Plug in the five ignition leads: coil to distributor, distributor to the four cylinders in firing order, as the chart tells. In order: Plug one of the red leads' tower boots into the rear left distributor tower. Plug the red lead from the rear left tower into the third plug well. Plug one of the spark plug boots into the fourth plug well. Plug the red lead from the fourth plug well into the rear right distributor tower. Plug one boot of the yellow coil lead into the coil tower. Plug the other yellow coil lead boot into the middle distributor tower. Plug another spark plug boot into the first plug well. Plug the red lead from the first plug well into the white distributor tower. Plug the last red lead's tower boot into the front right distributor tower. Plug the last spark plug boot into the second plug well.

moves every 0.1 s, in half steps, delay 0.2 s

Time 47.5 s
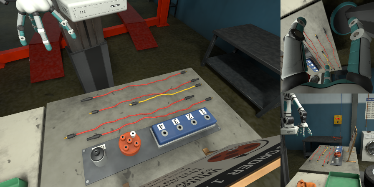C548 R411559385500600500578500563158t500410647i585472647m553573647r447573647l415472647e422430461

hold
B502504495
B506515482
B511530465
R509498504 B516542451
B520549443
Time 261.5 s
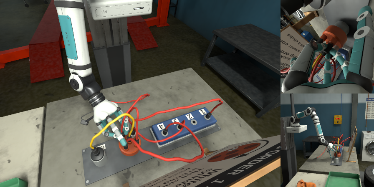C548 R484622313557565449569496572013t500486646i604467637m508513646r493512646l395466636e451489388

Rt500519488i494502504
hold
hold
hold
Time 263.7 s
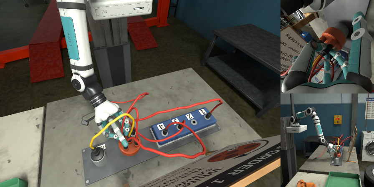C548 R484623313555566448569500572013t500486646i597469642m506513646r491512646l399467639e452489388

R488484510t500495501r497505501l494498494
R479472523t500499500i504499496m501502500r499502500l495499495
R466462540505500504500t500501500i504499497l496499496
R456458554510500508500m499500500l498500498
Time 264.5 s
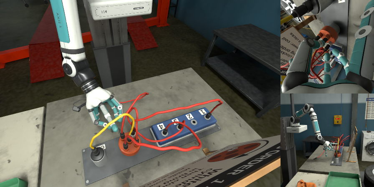C548 R474615324551572452569499572032t500476647i612464630m514520647r486519646l392465633e447476394

R478488533l496499496
R493496512504498502500l496499496
hold
R501498502500500500500
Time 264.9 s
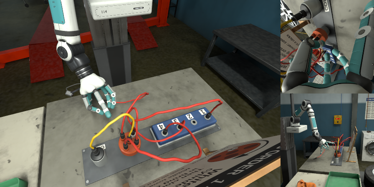C548 R466611336544579458569500572032t500476647i612464630m514520647r486519646l392465634e445467400

R499498503
hold
hold
hold
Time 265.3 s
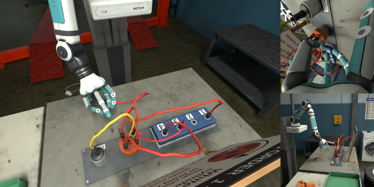C548 R467611336544580459569500573032t500476647i612464630m514520647r486519646l392465634e445467400

R484500520
R468502542
R455506564499500506500
R453512575500498514500
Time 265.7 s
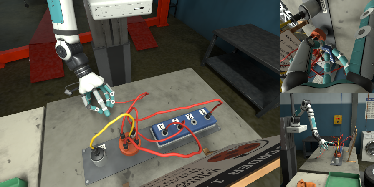C548 R464611338544580459569500573032t500476647i612464630m514520647r486519646l392465634e444466401

R469516570499492529500
R488520560501484539500
R501522554508476542500
R500522552514472544500
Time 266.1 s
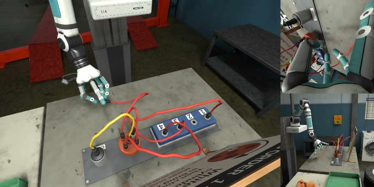C548 R456614353533585460565511575032t500476647i612464630m514520647r486519646l392465634e440463404

R497518544515472538500
R499514539517474530500
R498514537518476524500
R497514535518478524500
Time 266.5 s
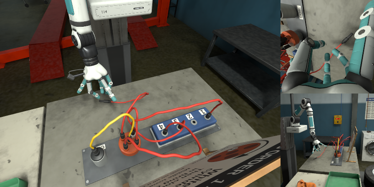C548 R455619363513595473543519588032t500476647i612464630m514520647r486520646l392465634e448461405

R497514533516480521500
R499514532515480519500
R501518531516480518500
R504530528518480517500
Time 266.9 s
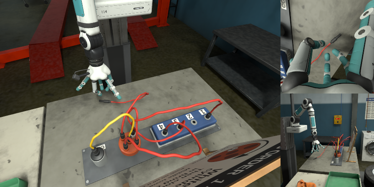C548 R454622371500599486525514596032t500476647i612464630m514520647r486520646l392465634e454461404

R505544523518482513500
R509556513514488507500
R512556507508494502500
R508544502504496500500
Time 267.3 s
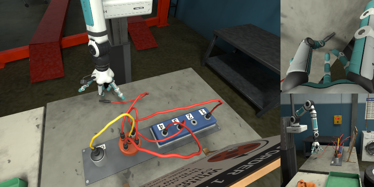C548 R455632376490599499510502600032t500476647i612464630m514520647r486520646l392465634e460470397

R506526501
R503510501
R501502502500500500500
R498498501
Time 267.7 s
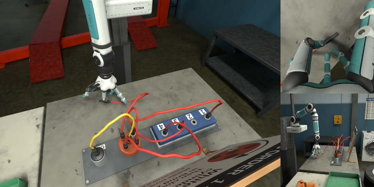C548 R457639377490599501508500600032t500476647i612464630m514520647r486520646l392465634e462476393

hold
hold
hold
R492516503
R485534502
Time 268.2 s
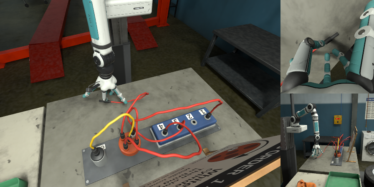C548 R456639376489599501508500600032t500476647i612464630m514520647r486520646l392465634e462476393

R488538500
R496532500
R498526501
R498520501
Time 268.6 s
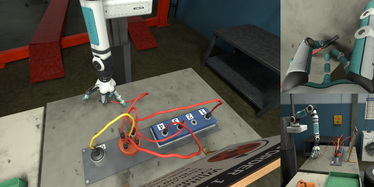C548 R455645377490599501508500600032t500476647i612464630m514520647r486520646l392465634e460482391

R498512501
R498508501
hold
hold
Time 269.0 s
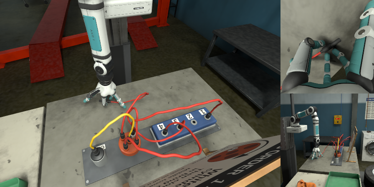C548 R454650376489599501508500600032t500476647i612464630m514520647r486520646l392465634e460486389

Rt500502500m499498500r500500501l495498495
Rt500505500m497496500r502497501
Rt500505500m497495500
Rt500505500m497495500r502497501
Rt500505500m497495500r502497501
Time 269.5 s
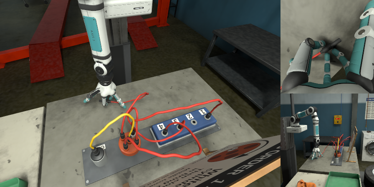C548 R454650377490599501508500600028t500478647i612464630m513518647r487518646l392465633e460487388

Rt500505500m497495500r502497501
Rt500501499m499499499r499500500
Rt500510494i499500500m494492494r504493495l497499498
Rt500520487i497501503m489485488r509487490l501500500
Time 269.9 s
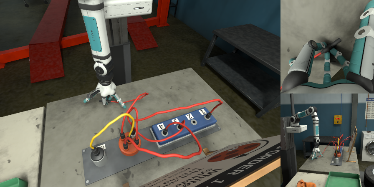C548 R454650377490599501508500600018t500483648i612464630m510514648r490514647l391464633e460487389

Rt500525483i495502505m487481485r513482487l504501503
Ri494502505l506502505
Ri494502504l506502505
Rt500521485i495501504m489483487r510485489l506502505
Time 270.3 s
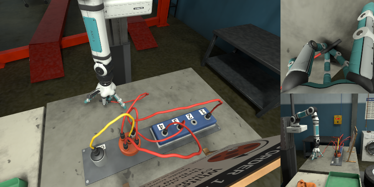C548 R454651376490599501508500600011t500487645i607466635m507511645r492511644l393465634e460487388

Ri496501503l506502504
Ri495502504r511486489l506502504
R499494503i498501502
R499474503498500501500t500520486l506502504
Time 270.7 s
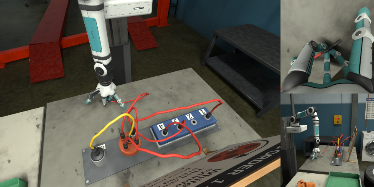C548 R454650376490599501508500600010t500488644i602467639m507511645r492511644l397466638e460487388

R502448503496502500500
R510418505492508503500l504502502
R523398507490512506500
R546394509488514510500l502501501
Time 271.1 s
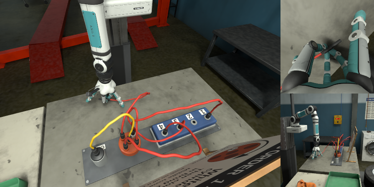C548 R455645376490599499508501600010t500488644i598468642m507510645r492511644l404468642e460481391

R567400512486514511500l504501502
R582408514481514512500
R592418510478516510500
R602434508474516504500
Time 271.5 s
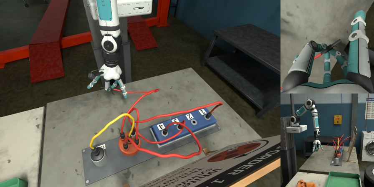C548 R464622377483598491518512598010t500488644i598469642m507510645r492511644l407470644e470461405

R609452504472518504500
R614470501469520501500
R617484497468520494500
R612490497466522491500
